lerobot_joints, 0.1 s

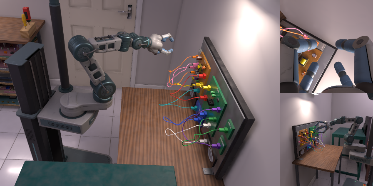R joints -20 -20 -31 132 -7 8 19, 514 367 434, 64 70 -32, 46 -2 89, 63, tips 0 -41 157, 41 0 158, 0 41 158, -41 0 158. Torso joints 579. Base. Camera 528 -918 1068, -9 78 -62, 98 18 9
{"j1.pos": -20.4, "j2.pos": -19.8, "j3.pos": -31.4, "j4.pos": 131.7, "j5.pos": -7.4, "j6.pos": 8.4, "j7.pos": 19.4, "grip.pos": 39, "thumb_x.pos": 0.0, "thumb_y.pos": -41.0, "thumb_z.pos": 157.2, "index_x.pos": 40.7, "index_y.pos": 0.0, "index_z.pos": 157.6, "middle_x.pos": 0.0, "middle_y.pos": 40.6, "middle_z.pos": 157.7, "ring_x.pos": -40.8, "ring_y.pos": 0.0, "ring_z.pos": 157.6, "t1.pos": 579.1, "forward.pos": 0.0, "left.pos": 0.0, "turn_left.pos": 0.0}

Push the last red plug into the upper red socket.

{"j1.pos": -24.0, "j2.pos": -19.3, "j3.pos": -32.3, "j4.pos": 130.7, "j5.pos": -3.6, "j6.pos": 10.8, "j7.pos": 18.8, "grip.pos": 39, "thumb_x.pos": 0.0, "thumb_y.pos": -41.1, "thumb_z.pos": 157.3, "index_x.pos": 41.2, "index_y.pos": 0.0, "index_z.pos": 157.6, "middle_x.pos": 0.0, "middle_y.pos": 40.7, "middle_z.pos": 157.7, "ring_x.pos": -41.2, "ring_y.pos": 0.0, "ring_z.pos": 157.6, "t1.pos": 579.1, "forward.pos": 0.1, "left.pos": 0.0, "turn_left.pos": 0.0}
